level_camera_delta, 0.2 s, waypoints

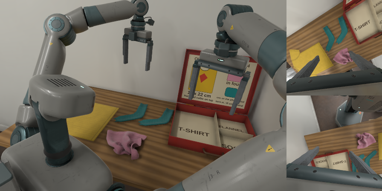R 245 296 520, 0 100 0, -80 0 60, 128. L -17 297 866, 0 100 0, 80 0 -60, 128. Base. Camera 651, 3 48 88, 100 -6 0

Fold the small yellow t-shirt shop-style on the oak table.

R501501500 L502500500 B496501512
